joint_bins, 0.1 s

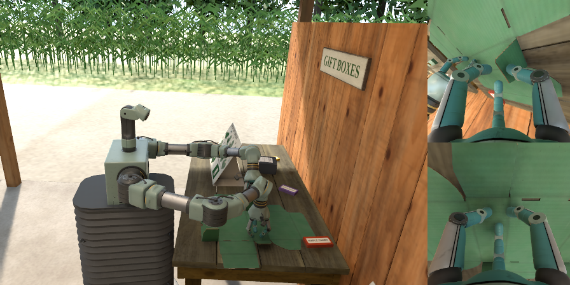R joints 89 35 -89 76 125 -110 -68, 591 -243 18, 0 0 -100, -82 57 0, 29, tips 0 -22 147, 20 11 146, -19 11 146. L joints 85 5 -69 50 -112 98 98, 621 -66 80, -5 -53 -85, 8 84 -53, 30, tips 0 24 147, 20 -11 147, -19 -12 146. Torso joints 251. Base. Camera 168 -1367 904, 17 92 -36, 99 -16 5

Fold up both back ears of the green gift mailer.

128 128 128 128 128 128 128 59 128 128 128 128 128 128 128 128 128 127 124 127 126 127 125 130 53 128 128 128 128 128 128 128 128 128 128 128 128 128
